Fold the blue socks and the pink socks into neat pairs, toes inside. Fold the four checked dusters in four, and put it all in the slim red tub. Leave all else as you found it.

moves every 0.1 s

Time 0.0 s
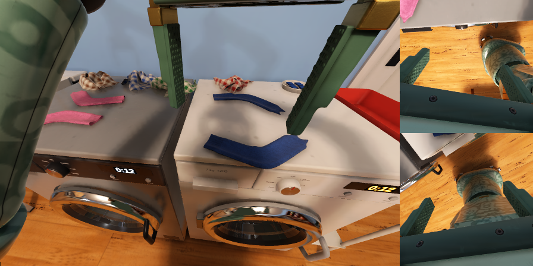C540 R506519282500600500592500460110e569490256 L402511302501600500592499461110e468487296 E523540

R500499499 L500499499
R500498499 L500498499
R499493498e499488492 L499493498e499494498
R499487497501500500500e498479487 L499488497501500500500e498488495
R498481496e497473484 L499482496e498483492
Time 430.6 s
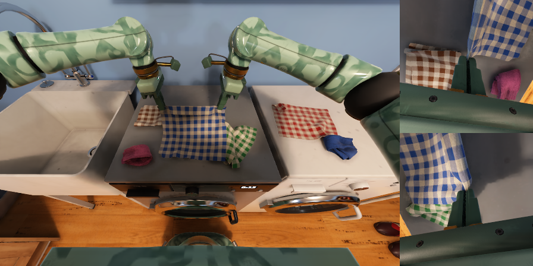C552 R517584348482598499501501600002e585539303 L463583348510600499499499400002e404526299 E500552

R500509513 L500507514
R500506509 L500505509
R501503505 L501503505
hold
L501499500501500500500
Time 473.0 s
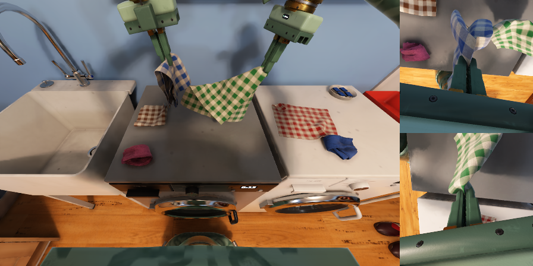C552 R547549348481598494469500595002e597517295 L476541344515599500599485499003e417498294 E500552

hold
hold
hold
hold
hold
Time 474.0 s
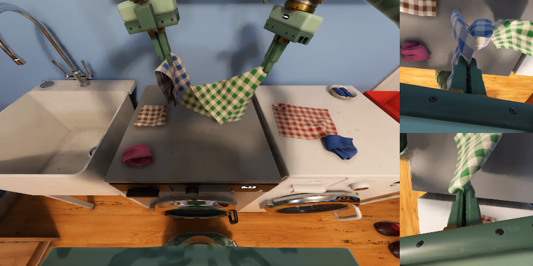C552 R547549348481598494469500595002e597517295 L476541344515599500599485499003e417498294 E500552

hold
hold
hold
hold
hold
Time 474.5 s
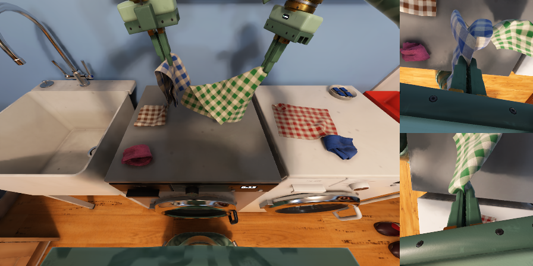C552 R547549348481598494469500595002e597517295 L476541344515599500599485499003e417498294 E500552

hold
hold
hold
hold
hold
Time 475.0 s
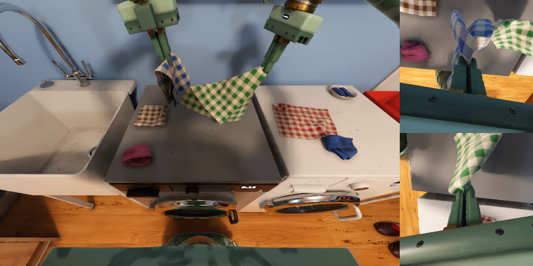C552 R547549348481598494469500595002e597517295 L476541344515599500599485499003e417498294 E500552

R501505495 L502499496
R503511490 L504499492
R506516484 L506499487
R508520480 L507499484
R508521478 L507499483
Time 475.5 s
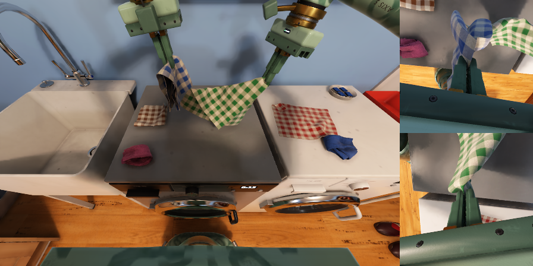C552 R549555343481598494469500595002e603522292 L478541340515599500599485499003e416496293 E500552

R508521476 L507500482
R507519475 L507501480
R507517473 L507502478
R507516472 L507502476
R508515473 L507502476
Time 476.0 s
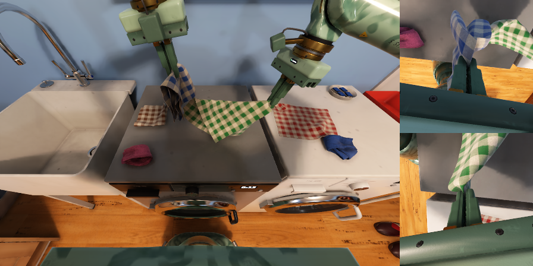C552 R552566329481598494469500595002e614528284 L482542329515599501599485499003e413494290 E500552

R508515473 L507502477499501501500
R507516474 L507503478
R506517479 L507506481
R506518487 L506511487
R505521500 L504519496
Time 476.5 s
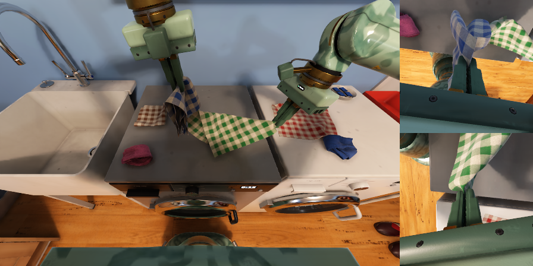C551 R556575318481598494469500595002e622534276 L486546319515599500599485499003e412493289 E500552

R503523512 L504526504
R502524517 L504530509
R503524518 L503531509
R504522519 L503530509501500501500
R503521521 L503529509501499502500
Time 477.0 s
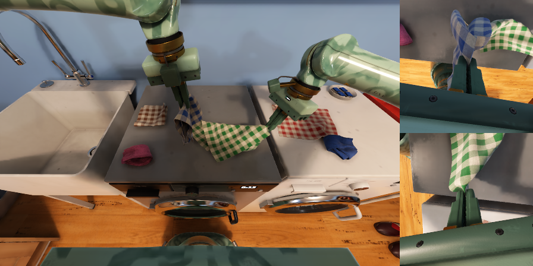C552 R558588326481598493468501595002e620540279 L488561323514599500599486499003e414501295 E500552

R504520522 L503529510500499502500
R503520521 L503529510500500502500
R503518518 L503525509
R503515515 L502521507501500502500
R502511511 L501515505
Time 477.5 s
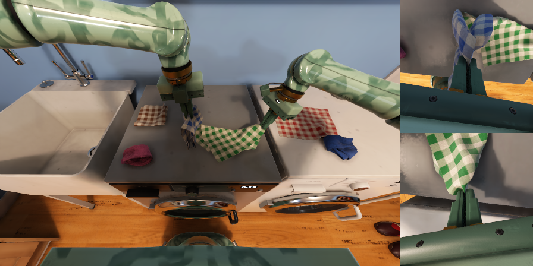C552 R560598336481598493468501595002e615546283 L489576328511599500599489499003e419508300 E500552

R501506508501501500500 L501510503
R500503503
hold
hold
R500499500
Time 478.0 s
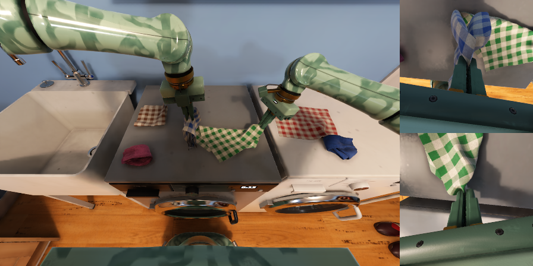C552 R560600338481598494469500595002e614547284 L490578329510599500599490499003e419510301 E500552

R500499500
hold
L500500499
hold
hold
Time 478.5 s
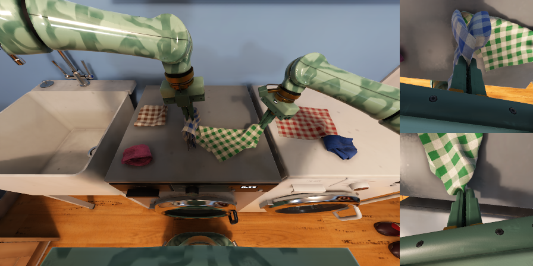C552 R560600338481598494469500595002e614547284 L490578329510599500599490499003e419510301 E500552

R500499500
hold
hold
hold
hold
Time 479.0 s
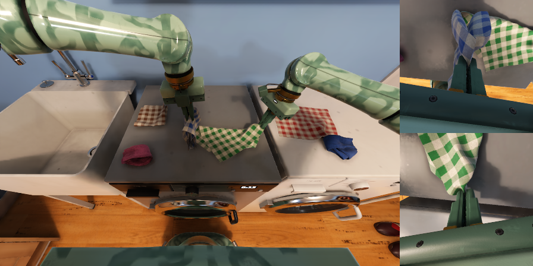C552 R560600338481598494469500595002e614547284 L490578329510599500599490499003e419510301 E500552

hold
hold
R499499499 L495503500500500499500
R497500499 L490507500500500497500
R496501499 L485511499500500495500
R496502500 L482513500500500493500
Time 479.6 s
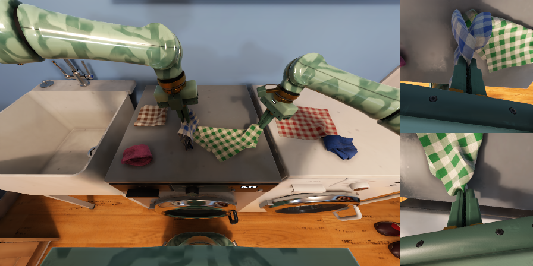C552 R559600338481598494469500595002e614547284 L485582329516599500599484499003e414513300 E500552

R496502500 L480514500500500493500
R495501499 L480515500500500493500
R495501499 L481516500500500491500
R494501500 L482517500500500490500
R494502500 L483517500500500489500
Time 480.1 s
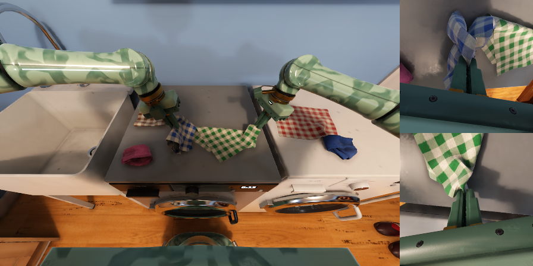C552 R556601338481598494469500595002e613548285 L475591329532595500595468499003e398524296 E500552

R493502499 L484517500500499489500
R493502499 L484518499500499489500
R494501500 L484518499500500489500
R493502500 L484519500501500489500
R492502499 L485519501500500491500
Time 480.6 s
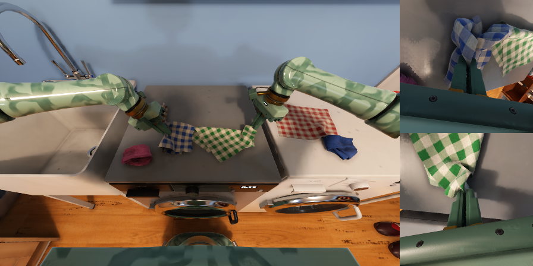C552 R553603338481598494469500595002e611549287 L467601329550587500587450499003e385536287 E500552

R493502499 L487517500500500492500
R494501500 L490514500500500493500
R496501500 L493510499500500495500
R497501499 L495506500500499497500
L498503499
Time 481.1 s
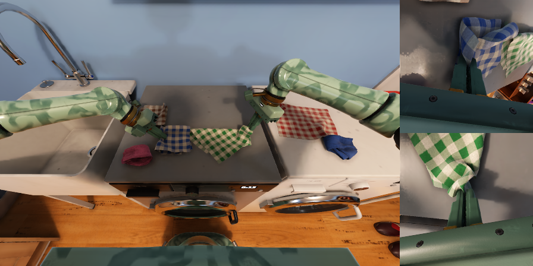C552 R550604338481598494469500595002e610549288 L463607329558582500582442500003e380543282 E500552

L499501499500500499500
R500499500
hold
hold
hold
L500500500500500500510
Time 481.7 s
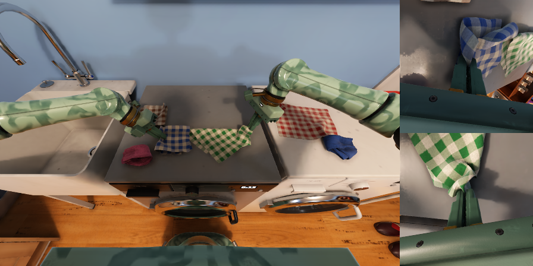C552 R550603338481598494469500595002e609549288 L463607329558581500581442499003e380544282 E500552

L499500500
L498499499
L497498499500500500506
L494497500
L490498500
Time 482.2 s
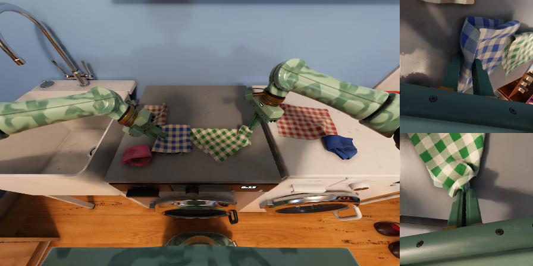C552 R550603338481598494469500595002e609549288 L460606329558581499581442500019e379544281 E500552

L482499500
L477499499
L480496498501502502500
L489492497501503505505e498488499
L501485495500505507500e504484507
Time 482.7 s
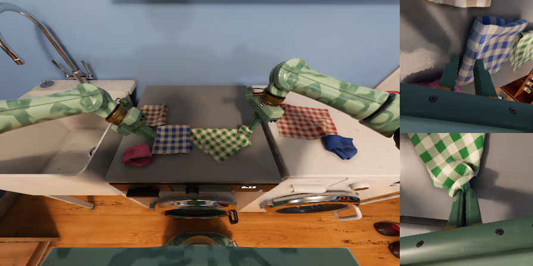C552 R550603338481598494469500595002e610549288 L452604329555584499584445497024e376542277 E500552

L511481494501507509500
L515480492501508511500
L515480492501508511505
L512482494501507509500
L511484495501506508500
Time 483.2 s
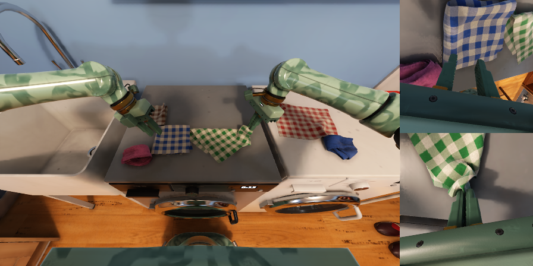C552 R550603338481598494469500595002e609549288 L459594325538592494591461484029e381533284 E500552

L508488495500504506500
L506492496500503504500
hold
hold
hold
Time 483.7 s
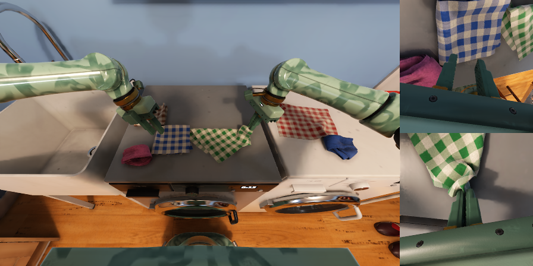C552 R550603338481598494469500595002e609549288 L461591324533594493592466481029e385529286 E500552

L509500497502504501500
L519501493503508503500
L529503490505512505500
L535504488506514507500
L538504487507516507500
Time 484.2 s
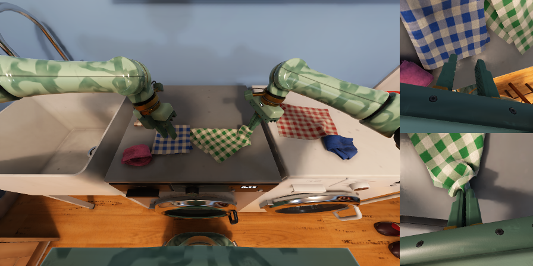C552 R550603338481598494469500595002e609549288 L474593320524597495589476461029e394527294 E500552

L538504486507516507500
L538504486507516507500
L538504487507516507500
L538504487507516507500
L538505487506515507503
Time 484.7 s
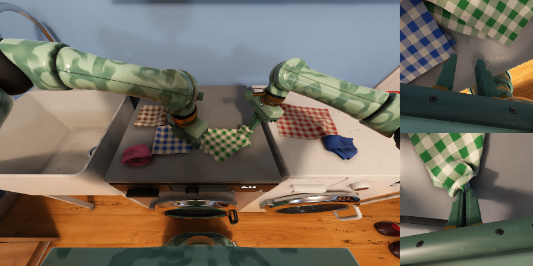C552 R550603338481598494469500595002e609549288 L494595314510599502575494434029e417524304 E500552

L538510489505515505500
L537514492503514503500
L533517496502512501500
L527516498501510499500
L519513499500507499500
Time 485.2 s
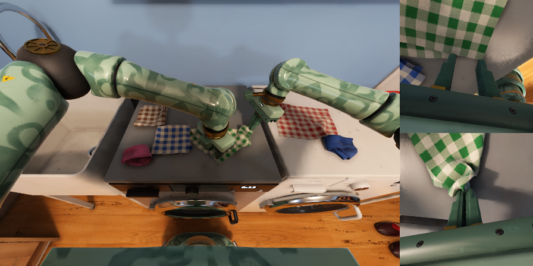C552 R550603338481598494469500595002e609549288 L511603311506600505559500419032e438528308 E500552

L513508499500504499500
L507504499500502499500
hold
hold
hold
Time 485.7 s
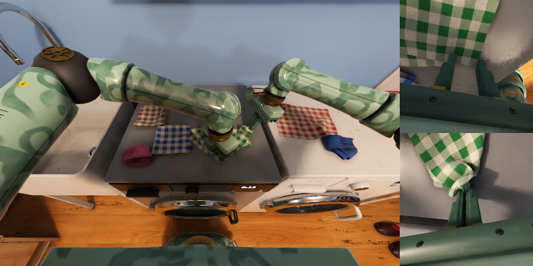C552 R550603338481598494469500595002e609549288 L514605311507600504557500418032e441531308 E500552

hold
L499507502500500500504
L498514504
L498513503
L499508500
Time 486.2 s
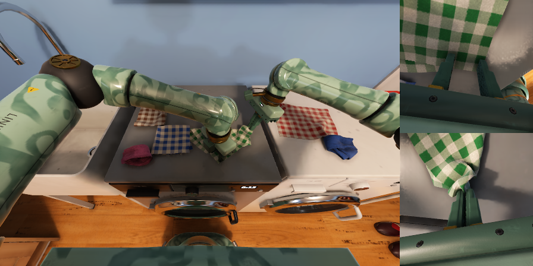C552 R550603338481598494469500595002e609549288 L514609312507600504557499418036e441534308 E500552

L500505499
L500506499
hold
L500506499
L500506499499500500500
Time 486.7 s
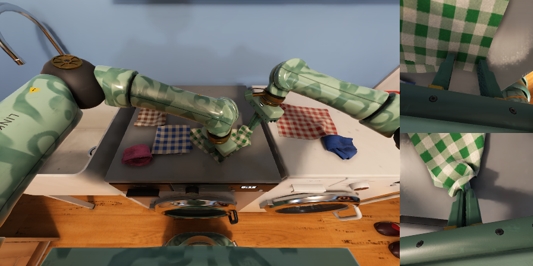C551 R550603338481598494469500595002e609549288 L514610312506600506557501418037e441534308 E500552

hold
L500506499499500499493
hold
hold
hold
L500506499498500499494
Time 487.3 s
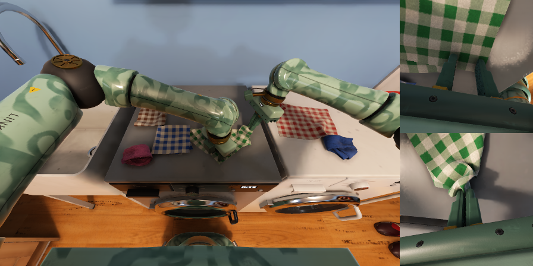C551 R550603338481598494469500595002e609549288 L514610313506600506557502418030e441534308 E500552

hold
L500507498498500500494
L500507498499500500495
hold
hold
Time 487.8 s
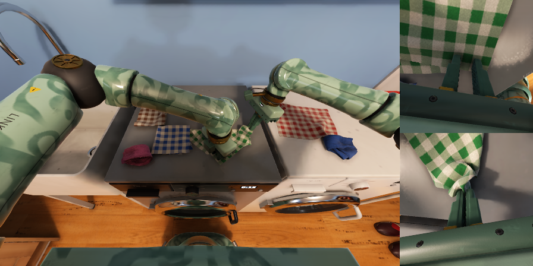C551 R550603338481598494469500595002e609549288 L514610313506600506556502417019e442534308 E500552

L500507498498500499500
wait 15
L500501498
L500495498499500499509
L501495497499500500500
L502497496500500502514
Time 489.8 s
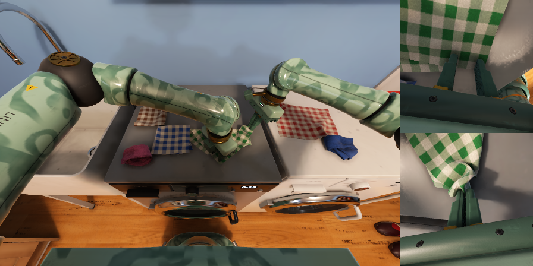C552 R550603338481598494469500595002e609549288 L514608312506600505556501417028e441533308 E500552

L503499495500500503500
L503500495501500503500
L501503497
L500505499
L500507499
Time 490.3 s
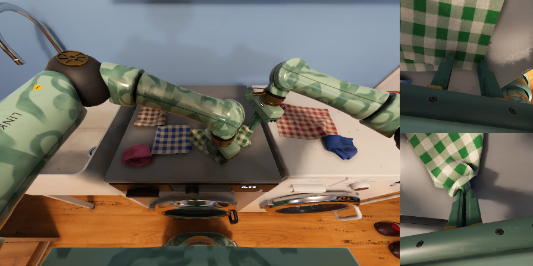C552 R550603338481598494469500595002e609549288 L515610310502600506556504418038e445533308 E500552

L500507499
hold
L500506499
L500506499499500500500
hold
hold
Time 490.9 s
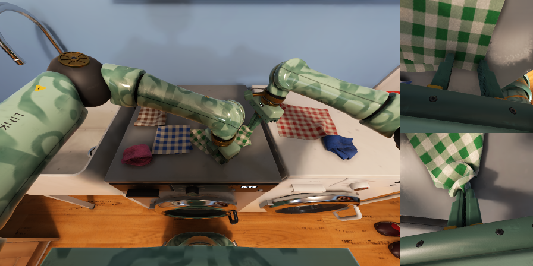C551 R550603338481598494469500595002e610549288 L515610311502600506556504418038e445533308 E500552

L500506499500500500493
hold
hold
L499506499499500499500
L499506499499500499494
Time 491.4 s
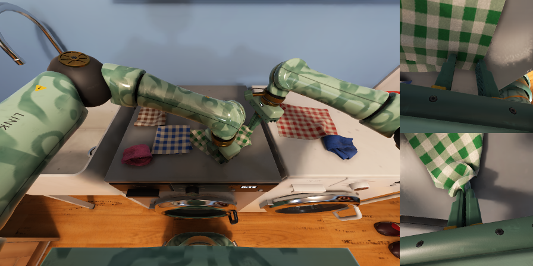C551 R550603338481598494469500595002e609549288 L515610311502600507556505418032e445533308 E500552

hold
R500500500 L500507499499500500494
hold
hold
hold
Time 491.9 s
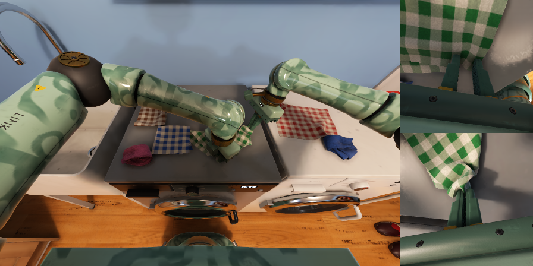C551 R550603338481598494469500595002e610549288 L515610311502600507557504418021e445533308 E500552

L500507498500500500492
L500506498500500500490
L500506498500500500495
L500505498500500500494
hold
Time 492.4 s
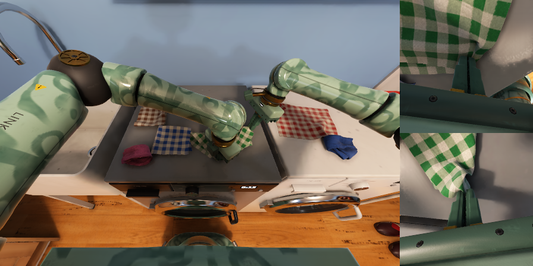C551 R550603338481598494469500595002e610549288 L515610311501600508557506418001e446532308 E500552

L500504498
hold
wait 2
R501497499500501499500 L497498501499503500500
R502493498500502499500 L493492503499505499500
R503488497500503499500 L490483507499507498500
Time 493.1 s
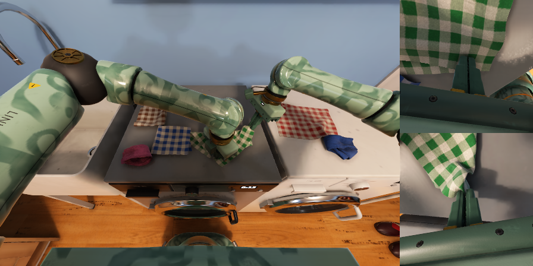C552 R551601338482598494471500596002e610548288 L513608311502600507553505415000e444532308 E500552

R503486495500504498500 L488476508498509497500
R503486495500504498500 L487474508498510497500
R503485496501504498500 L487475509498511498500
R502484495500504498500 L487475509499511498500
R500482494500505498500 L487475508499510498500
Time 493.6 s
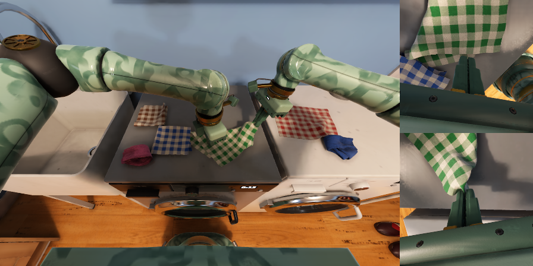C552 R552593336485599496478500598002e612543287 L506594316507600503536501407000e432527307 E500552

R496480494500506498500 L486475509500511499500
R493479493500507499500 L486476510500511499500
R492478493500507499500 L486475510500511499500
R492477492500507499500 L486476509500511500500
R492477492500507499500 L486476509501512500500
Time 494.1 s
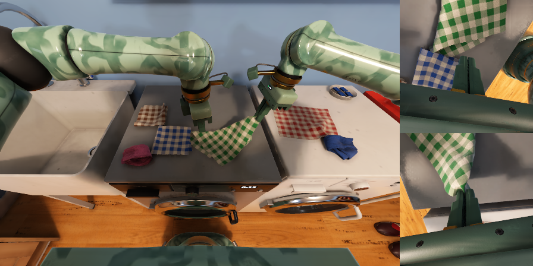C552 R549583333487599499490500599002e612536287 L499582321509600501518500402000e424523305 E500552

R492477493500507499500 L486476509501511499500
R492480494499506499500 L487479508500510499500
R494483495499505500500 L489482507500508500500
R496487496500504500500 L492487505500506500500
R497492496 L496491503500504500500
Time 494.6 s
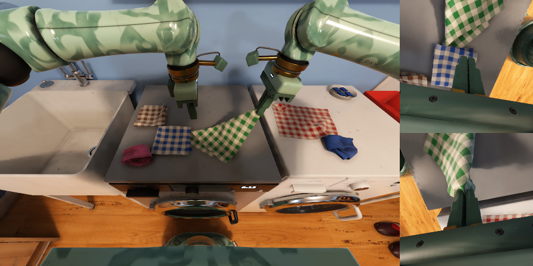C552 R545573330488599500500500600002e610529288 L493572325510599500501500400000e419519304 E500552

R498496498500501500500 L498496501500502500500
hold
hold
hold
hold
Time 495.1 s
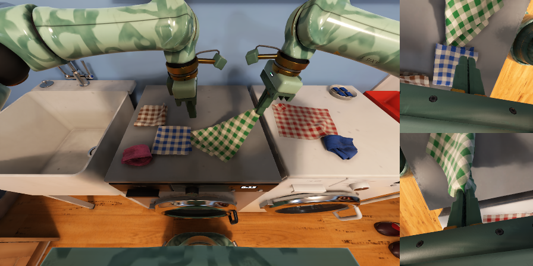C552 R545572330488599500501500600002e610528288 L493571325510599500499500400000e418519303 E500552

hold
R501501500 L502501498500496501506
R501503501500499501500 L503503497499491501508
R502505502500498502500 L505505496499487501500
R502506503500497503500 L507507495499484501505
